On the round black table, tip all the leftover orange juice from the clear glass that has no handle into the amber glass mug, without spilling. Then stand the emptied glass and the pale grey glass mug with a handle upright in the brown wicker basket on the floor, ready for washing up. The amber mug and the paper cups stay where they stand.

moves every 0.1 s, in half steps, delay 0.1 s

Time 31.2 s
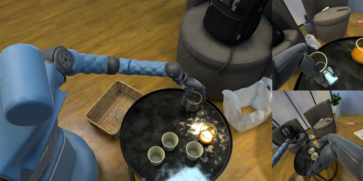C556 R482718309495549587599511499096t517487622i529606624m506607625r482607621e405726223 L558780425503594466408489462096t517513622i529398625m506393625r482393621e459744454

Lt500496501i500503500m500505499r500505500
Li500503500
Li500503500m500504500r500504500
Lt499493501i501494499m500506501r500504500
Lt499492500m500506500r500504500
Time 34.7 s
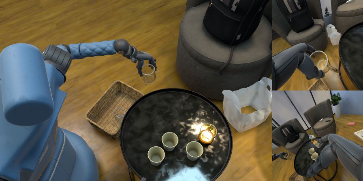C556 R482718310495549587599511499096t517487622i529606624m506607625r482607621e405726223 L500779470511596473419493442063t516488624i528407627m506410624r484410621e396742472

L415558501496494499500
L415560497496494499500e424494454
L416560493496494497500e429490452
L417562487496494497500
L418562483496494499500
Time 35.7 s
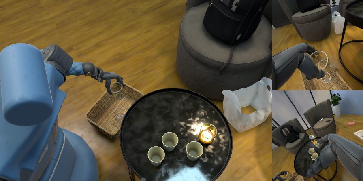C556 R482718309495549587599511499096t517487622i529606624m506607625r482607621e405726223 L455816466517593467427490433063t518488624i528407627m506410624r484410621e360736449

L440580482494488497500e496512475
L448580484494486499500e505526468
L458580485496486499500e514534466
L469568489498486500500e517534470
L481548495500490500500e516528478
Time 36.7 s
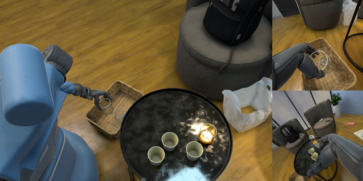C556 R482718309495549587599511499096t517487622i529606624m506607625r482607621e405726223 L437846460525591466439487422063t517488624i528407627m506410624r484410621e361743439

L497504504502500502500
L493514505505500507500
L489526504510500514500
L488540502515500521500
L487560504515498521500
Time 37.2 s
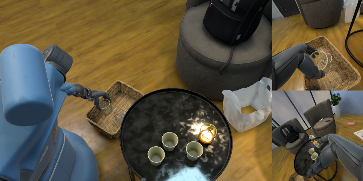C556 R482718309495549587599511499096t517487622i529606624m506607625r482607621e405726223 L436850461519594470440487421063t517488624i528407627m506410624r484410621e363746435

L487578504511498518500
L494588501
L500588500
L500576500t502471494i500512501m499514499
L500560500i500512501
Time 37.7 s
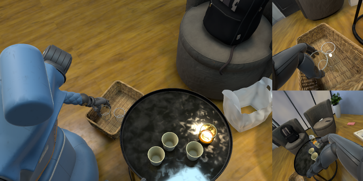C556 R482718309495549587599511499096t517487622i529606624m506607625r482607621e405726223 L433872462508597478442487420063t517488624i528407627m506410624r484410621e379759429

L498542500i500512501
L498526502i500512502
L498512502i500512502m499515499
Li500513502m499515499
Li500513501
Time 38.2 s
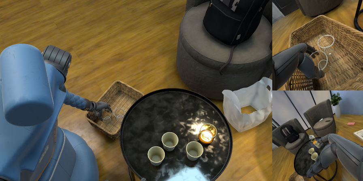C556 R482718309495549587599511499096t517487622i529606624m506607625r482607621e405726223 L433883462508597478442487420064t516488624i528406627m506410625r484410621e392764433

Li500513501
Lt504470494i500512501
Li500511501m499514498
Li500511501m499514498
L500498500i500512501m499514498
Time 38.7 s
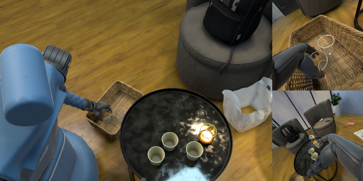C556 R482718309495549587599511499096t517487622i529606623m506607625r482607621e405726223 L433883462508597478442487420063t516488624i528407627m506410625r484410621e392764433

Li500512501m499514498
Li500512501
Li500512502m499514499
Li500512502m499514499
L500500500t501485499i500506501m500507500
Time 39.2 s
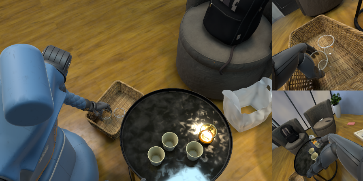C556 R482718309495549587599511499096t517487622i529606624m506607625r482607621e405726223 L433883462508597478442487420063t517488624i528407627m506410625r484410621e392764433

Lt500499500i500501500m500500499
Lt500501500i500499500m500499500r500499500
L498500500m500498500r500498500
Lt500501500i500498500m500498500r500497500
Lt500501500i500499500m500497500r500496500
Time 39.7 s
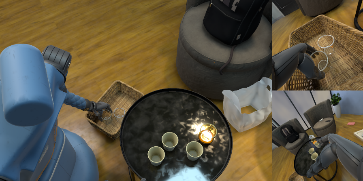C556 R482718309495549587599511499096t517487622i529606624m506607625r482607621e405726223 L433883462508597478442487420068t517491624i528404626m506409625r483409621e393764433

Lt500511499i501494498m500492500r499492500
L498498500t501520498i501492497m500487500r499487500
L498488500t501521497i501491497m500488500
L500474498t500512499i501490497
L500454500t500503500i501494498
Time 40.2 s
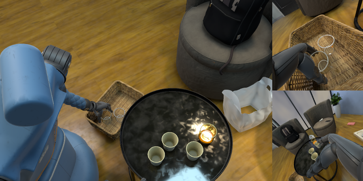C556 R482718309495549587599511499096t517487622i529606624m506607625r482607621e405726223 L433883462508597478442487420096t517510622i529398625m506396625r482395621e391763433

L500432500i500499500r500499500
L499414504i500502501
L502404511e430460483
L503400517e434456506
L504402523e442454519
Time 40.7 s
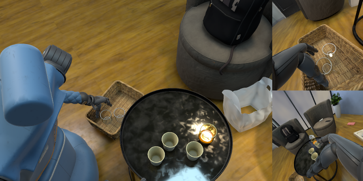C556 R482718309495549587599511499096t517487622i529606623m506607625r482607621e405726223 L433863463507597478442487420096t517513622i529394623m506393625r482393621e372756427

L506406525500500500500e454458523
L506412525
L502428523
L501450516
L503470509
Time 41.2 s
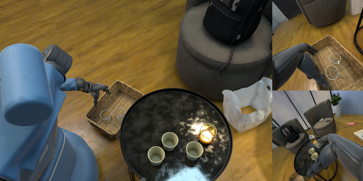C556 R482718309495549587599511499096t517487622i529606624m506607625r482607621e405726223 L434839470507598479442487419096t517513622i529394623m506393625r482393621e360744432

hold
hold
hold
hold
hold
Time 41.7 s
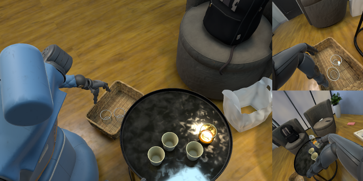C556 R482718309495549587599511499096t517487622i529606624m506607625r482607621e405726223 L434836471507597479442487420096t517513622i529394623m506393625r482393621e358742433

hold
hold
hold
hold
hold
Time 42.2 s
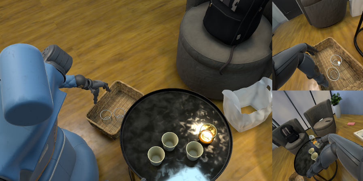C556 R482718309495549587599511499096t517487622i529606623m506607625r482607621e405726223 L434836471507597479442487420096t517513622i529394623m506393625r482393621e358742433

hold
hold
hold
hold
hold
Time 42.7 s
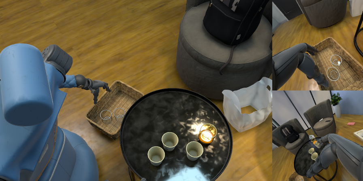C556 R482718309495549587599511499096t517487622i529606623m506607625r482607621e405726223 L434836471507597479442487420096t517513622i529394623m506393625r482393621e358742433

hold
hold
hold
hold
hold
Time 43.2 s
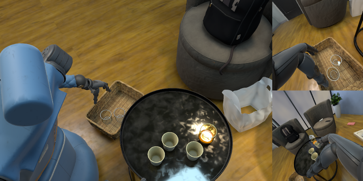C556 R482718309495549587599511499096t517487622i529606624m506607625r482607621e405726223 L434836471507597479442487420096t517513622i529394623m506393625r482393621e358742433

done
